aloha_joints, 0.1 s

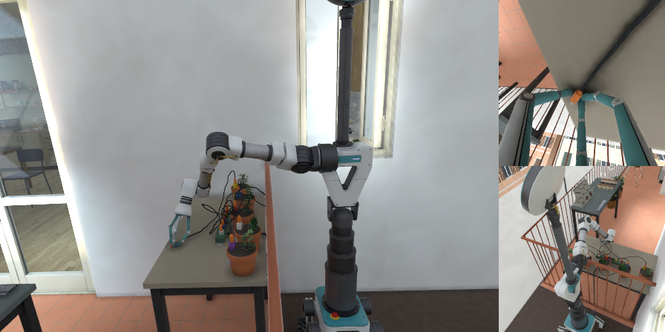R joints 138 62 97 101 101 62 -46, 80 -829 14, 44 -24 -86, 57 82 6, 14, tips 0 -29 199, 5 2 200, -5 2 200. Torso joints 336. Base. Camera 1339 -369 746, -96 -6 -27, -4 100 -6
[2.400, 1.074, 1.696, 1.766, 1.765, 1.090, -0.806, 0.08, 0.000, -0.029, 0.199, 0.005, 0.002, 0.200, -0.005, 0.002, 0.200, 0.336, 0.000, 0.000, 0.000]

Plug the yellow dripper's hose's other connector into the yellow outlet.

[2.399, 1.077, 1.701, 1.757, 1.758, 1.088, -0.795, 0.00, 0.000, -0.024, 0.200, 0.002, 0.001, 0.199, -0.003, 0.002, 0.200, 0.336, 0.000, 0.000, 0.000]
